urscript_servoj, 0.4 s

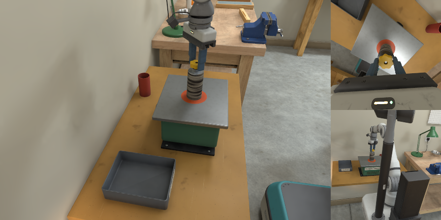R joints 0 39 71 0 70 143, 700 0 278, 0 0 -100, 60 -80 0, 40. Torso joints 492. Camera 680 694 632, 14 -77 -62, -99 -17 -1
servoj([0.0007, 0.6737, 1.2411, 0.0016, 1.2277, 2.5007])
rq_move(162)
set_torso([0.492])

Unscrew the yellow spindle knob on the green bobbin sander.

servoj([0.0002, 0.6756, 1.2407, 0.0000, 1.2273, 1.4792])
rq_move(182)
